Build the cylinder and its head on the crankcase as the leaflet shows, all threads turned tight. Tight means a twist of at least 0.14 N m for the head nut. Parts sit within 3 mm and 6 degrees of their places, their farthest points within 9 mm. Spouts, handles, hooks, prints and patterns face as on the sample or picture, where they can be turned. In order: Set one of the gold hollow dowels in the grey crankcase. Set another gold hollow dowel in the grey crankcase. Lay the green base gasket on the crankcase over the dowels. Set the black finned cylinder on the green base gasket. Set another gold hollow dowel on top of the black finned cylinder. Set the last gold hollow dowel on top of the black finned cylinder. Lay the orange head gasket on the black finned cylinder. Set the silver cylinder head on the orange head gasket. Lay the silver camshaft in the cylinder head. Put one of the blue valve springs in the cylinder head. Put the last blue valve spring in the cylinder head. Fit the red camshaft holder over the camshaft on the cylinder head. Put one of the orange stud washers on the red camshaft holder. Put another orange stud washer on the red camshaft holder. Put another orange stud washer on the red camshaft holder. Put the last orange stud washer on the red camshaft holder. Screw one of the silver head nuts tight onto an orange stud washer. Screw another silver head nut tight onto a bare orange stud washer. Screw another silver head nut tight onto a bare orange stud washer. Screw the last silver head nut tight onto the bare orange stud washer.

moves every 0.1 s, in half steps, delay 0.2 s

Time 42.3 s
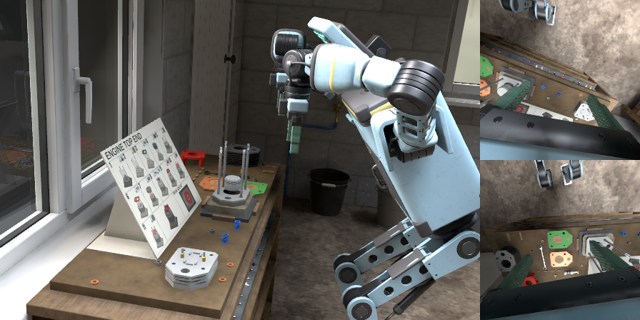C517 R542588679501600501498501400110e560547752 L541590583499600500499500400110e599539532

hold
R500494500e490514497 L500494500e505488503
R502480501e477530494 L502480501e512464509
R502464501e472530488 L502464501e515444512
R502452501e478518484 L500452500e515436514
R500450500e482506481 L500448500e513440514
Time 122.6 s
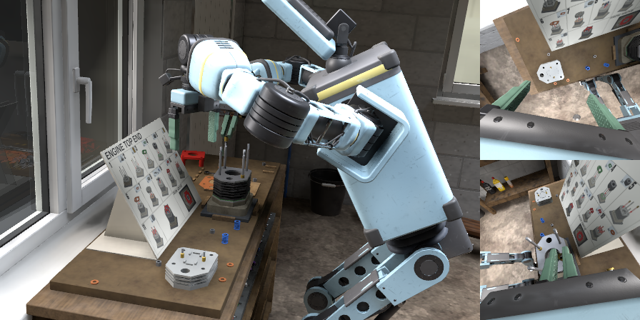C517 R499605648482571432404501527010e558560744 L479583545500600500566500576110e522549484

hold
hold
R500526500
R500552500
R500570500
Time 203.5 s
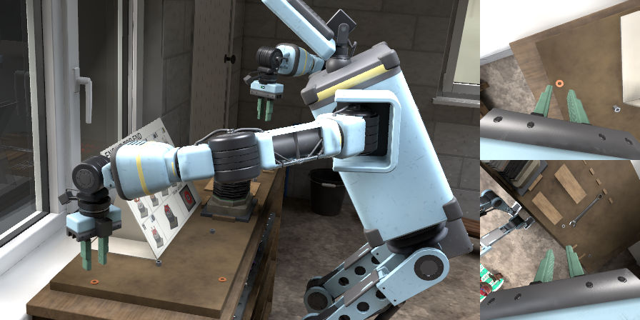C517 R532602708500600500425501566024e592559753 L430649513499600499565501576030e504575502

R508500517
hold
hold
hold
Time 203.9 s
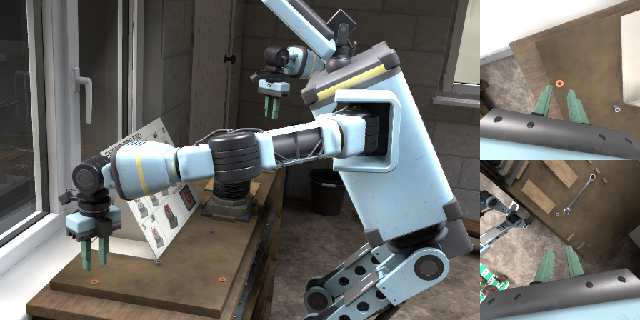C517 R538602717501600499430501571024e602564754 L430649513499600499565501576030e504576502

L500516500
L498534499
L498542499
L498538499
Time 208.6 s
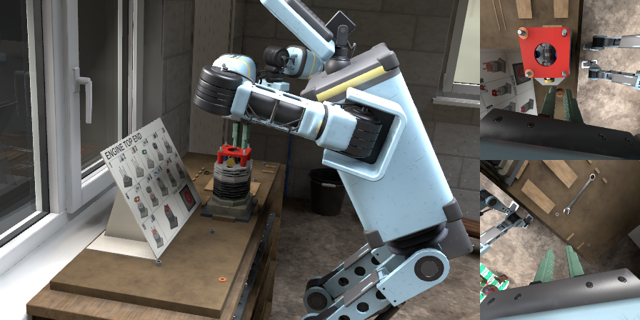C517 R537601717501600500430501571024e601564754 L509604625500600501590501456016e492550547

L504500507500504500500
hold
hold
L500514500
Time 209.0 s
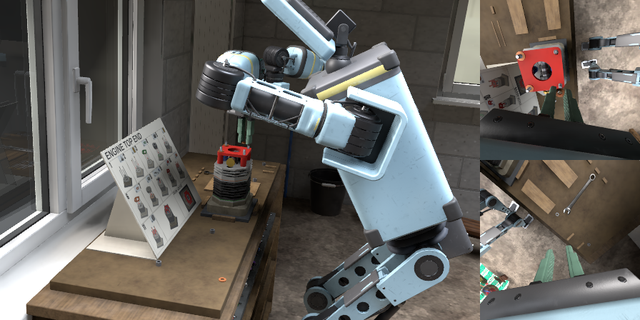C517 R537602717501600500430501571024e602564754 L511603630500600501586501450016e493548554

L500528500
L501530498
L501524498
L500514500
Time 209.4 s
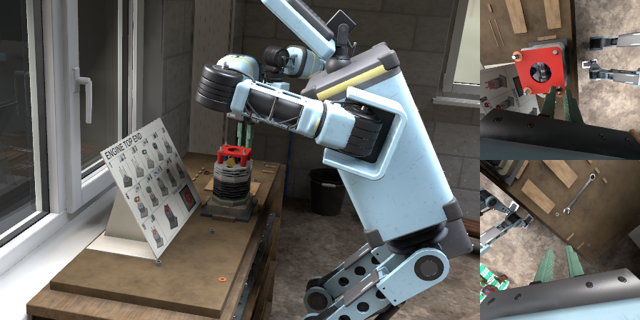C517 R538601717501600500430501571024e602564754 L511606630500600501586501450016e493550554

hold
hold
hold
L500510500
L500518500
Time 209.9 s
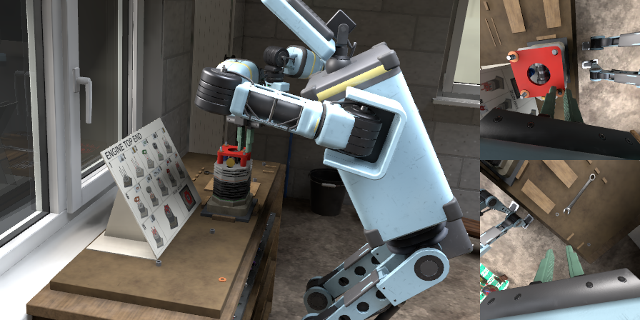C517 R538601717501600500430501571024e602564754 L511609630500600501586501450016e492552554

L500514500
hold
hold
L500502500500500500510
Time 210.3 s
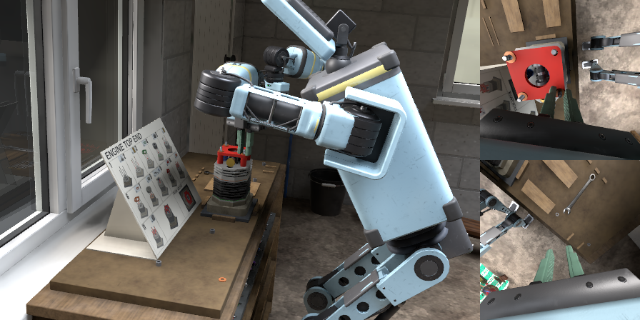C517 R537601717501600500430501571024e602564754 L511611630500600501586501450016e492553554

L500502500500500500508
hold
hold
L499488498
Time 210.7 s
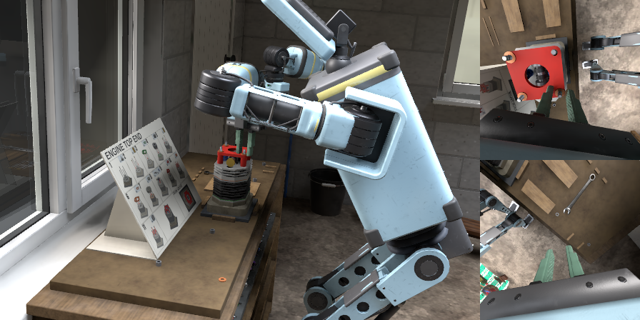C517 R538601717501600500430501571024e602564754 L511611630500600501586501450026e492553554

L499466498
L497454479500492500506
L496458445501482498500
L492466415500474500500
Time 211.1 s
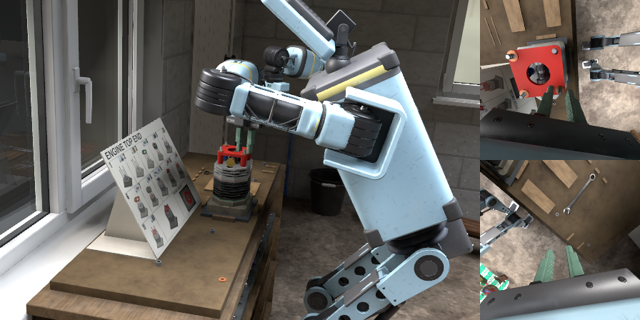C517 R537602717501600500430501571024e602564754 L511608629500600501586501450024e492552554

L489474402500470500500e511482399
L490488398500470500500e516494395
L490508400500472500500e520508394
L491528402498474499500e524518397
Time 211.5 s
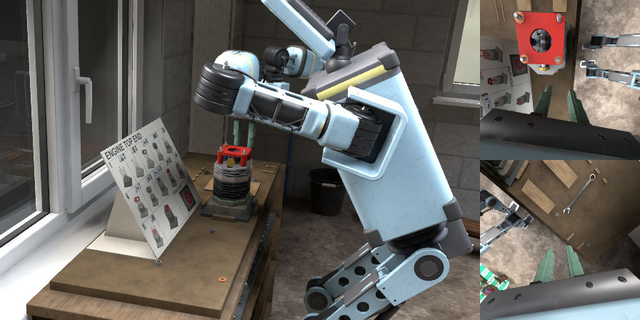C517 R537601717501600500430501571024e602564754 L509600613500600502594501466030e494547537

L492542407498478499500e528528404
L491554411498480499500e531540407
L492558413498480499500e539538411
L492556415500482500500
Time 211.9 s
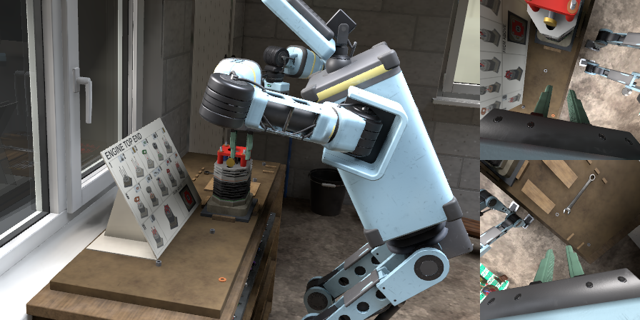C517 R538602717501600500430501571024e602564754 L507605592499600502599501485030e499551514

L492556413500482500500
L492556415500480500500
L492558415498480499500
L492558415498482499500e573528431
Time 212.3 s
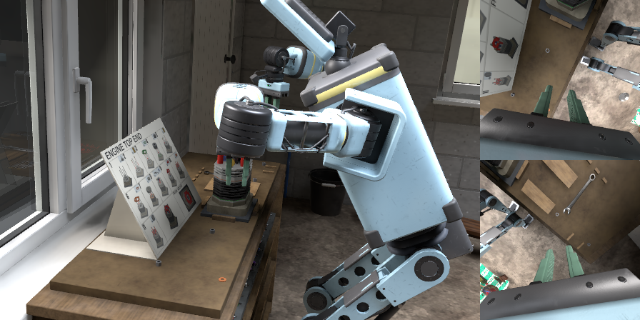C517 R538601717501600500430501571024e602565754 L506618572499600501600501499030e510560494

L492558415500482500500e576520440
L490558414500482500500
L490558414500482500500
L491554417499480502500
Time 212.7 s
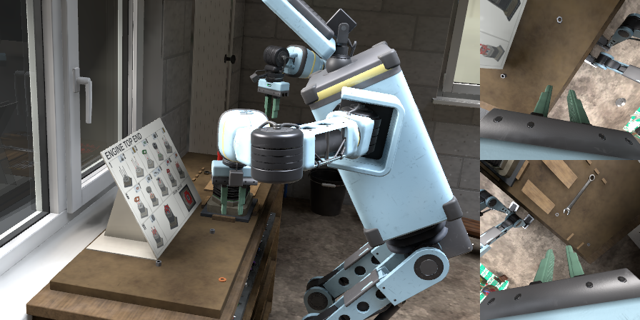C517 R537601717501600500430501571024e602563754 L504631553500600501599500514030e526567479

L491556417498480501500
L493548428500484500500
L494536445500488500500
L495524465
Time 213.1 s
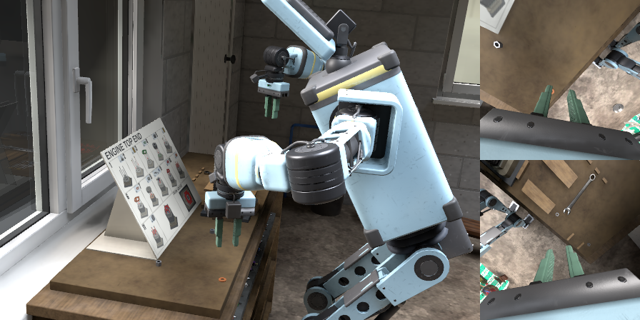C517 R538601717501600500430501571024e602564754 L502644534499600500596501528030e542571470

L498510485500498500500
L499502498500498500500
hold
hold
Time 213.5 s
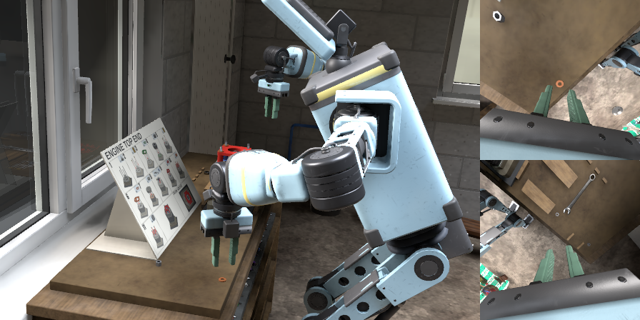C517 R538601717501600500430501571024e602564754 L501649525499600500594500533030e548572468

hold
L502516501
L500532500
L500538500
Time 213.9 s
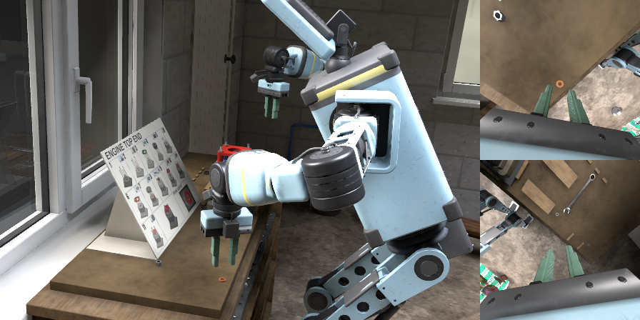C517 R538601717501600500430501571024e602564754 L501649525499600500594501534030e548572468

L500536500
L500532500
L500524500
L500512500
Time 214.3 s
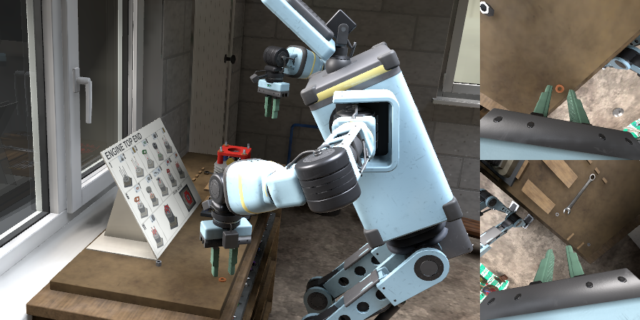C517 R537601717501600500430501571024e602564754 L501657525499600500594501534030e545573469

L500504500
hold
L500502500500500500483
hold
